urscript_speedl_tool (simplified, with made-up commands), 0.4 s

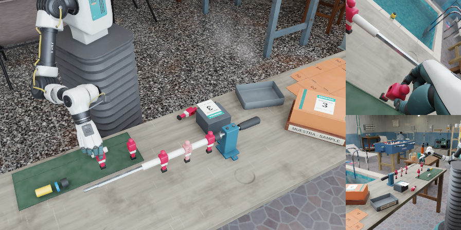R -294 918 815, -3 100 6, 46 6 -89, 11, tips 15 30 124, 16 67 125, 6 45 63, -10 42 56, -22 42 51. Base. Camera 1060, -1 67 74, 100 2 0

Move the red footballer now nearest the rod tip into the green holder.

speedl(in_tool([0.169, -0.054, 0.045, 0.00, 0.00, 0.00]), a=5)
rq_move(255)
set_thumb([0.000, 0.000, 0.000])
set_index([0.000, 0.000, 0.000])
set_middle([0.000, 0.000, 0.000])
set_ring([0.000, 0.000, 0.000])
set_little([0.000, 0.000, 0.000])
set_base([0.000, 0.000, 0.000])
